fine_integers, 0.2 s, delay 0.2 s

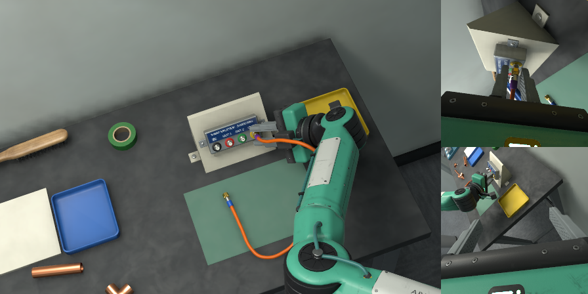R 468 -375 270, 63 48 -61, 30 -88 -37, 110. L 732 -62 70, 85 8 -53, -49 51 -71, 20. Camera 335 596 1385, 30 -40 -87, -89 -45 -11
46805,-37541,27019,-24480,-1887,-10232,11000,73179,-6207,7020,-11129,18628,-5260,1952

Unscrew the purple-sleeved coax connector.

46787,-37580,26988,-24482,-1890,-10242,11000,73076,-6301,6908,-10946,18683,-5248,0
